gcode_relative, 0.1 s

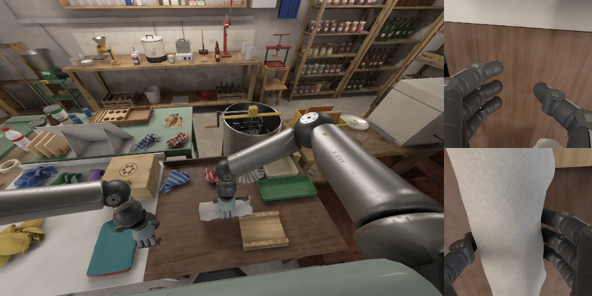R 412 -58 90, 3 -1 -100, -100 -1 -3, 64, tips 0 -52 145, 23 29 147, 0 30 147, -23 30 147. L 333 258 117, 0 0 -100, 100 0 0, 33, tips 0 26 145, 23 -25 147, 0 -25 147, -23 -25 147. Base. Camera 135 -7 816, 68 -8 -73, -11 -99 0

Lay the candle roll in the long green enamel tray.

T1 G91 G1 X2.4 Y-9.5 Z0.6 A0.2 B-0.3 C0.0 S49.9
